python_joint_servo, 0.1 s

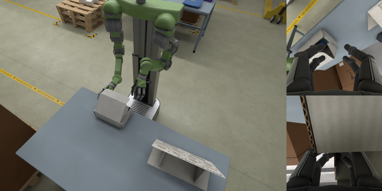R joints -26 -29 6 102 -89 -32 23, 491 -124 919, 99 -2 -10, 3 100 5, 0, tips 18 -5 146, 18 8 146, -18 8 146, -18 -5 146. L joints -14 -50 52 127 35 -120 -77, 380 150 1027, 53 -2 -85, 54 78 31, 51, tips 19 33 147, 18 -33 147, -18 -33 147, -18 33 147. Torso joints 766. Base. Camera 974 479 1959, -54 -25 -80, -45 89 2
right.servo_j([-0.457, -0.506, 0.107, 1.785, -1.561, -0.561, 0.397])
right.gripper.move(0.000)
right.move_thumb(0.018, -0.005, 0.146)
right.move_index(0.018, 0.008, 0.146)
right.move_middle(-0.018, 0.008, 0.146)
right.move_ring(-0.018, -0.005, 0.146)
left.servo_j([-0.241, -0.878, 0.909, 2.217, 0.614, -2.100, -1.337])
left.gripper.move(0.051)
left.move_thumb(0.019, 0.033, 0.147)
left.move_index(0.018, -0.033, 0.147)
left.move_middle(-0.018, -0.033, 0.147)
left.move_ring(-0.018, 0.033, 0.147)
torso.move(0.766)
base.move(0.000, 0.000, 0.000)

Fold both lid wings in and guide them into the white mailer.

right.servo_j([-0.456, -0.504, 0.107, 1.781, -1.557, -0.559, 0.395])
right.move_thumb(0.019, 0.009, 0.139)
right.move_index(0.018, -0.012, 0.136)
right.move_middle(-0.018, -0.009, 0.137)
right.move_ring(-0.018, 0.012, 0.137)
left.servo_j([-0.260, -0.831, 1.027, 2.081, 0.730, -2.254, -1.369])
left.gripper.move(0.050)
